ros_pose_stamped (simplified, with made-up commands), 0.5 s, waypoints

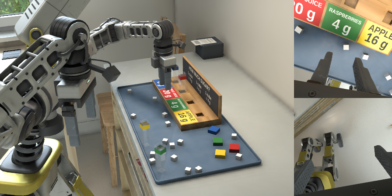R 260 -292 1178, 0 0 -100, 0 -100 0, 110. L 354 343 985, 0 0 -100, 53 -85 0, 39. Base. Camera 548 -1032 1624, -17 88 -45, 99 16 -6
right_pose: {position: {x: 0.2602, y: -0.2919, z: 1.1778}, orientation: {x: 1.000, y: 0.000, z: 0.000, w: 0.000}}
right_gripper: {position: 0.1100}
left_pose: {position: {x: 0.3541, y: 0.3431, z: 0.9853}, orientation: {x: -0.962, y: -0.274, z: -0.002, w: 0.001}}
left_gripper: {position: 0.0389}
base: {forward: 0.0000, left: 0.0000, turn_left: 0.000}

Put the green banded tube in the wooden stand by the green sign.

right_pose: {position: {x: 0.2604, y: -0.2922, z: 1.1774}, orientation: {x: 1.000, y: 0.000, z: 0.000, w: 0.000}}
left_pose: {position: {x: 0.3699, y: 0.1401, z: 0.9851}, orientation: {x: -0.915, y: -0.403, z: 0.000, w: 0.002}}
base: {forward: -0.0003, left: 0.0000, turn_left: 0.000}
